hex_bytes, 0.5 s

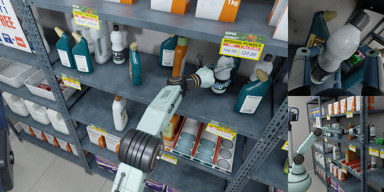R 356 549 743, 90 -2 44, 44 -3 -90, 76, tips 0 -35 147, 39 33 147, -40 32 147. Base. Camera 1071, 0 69 72, 100 0 0

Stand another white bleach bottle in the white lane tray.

81680971AA3081180392B800800800800800800800800800800800800
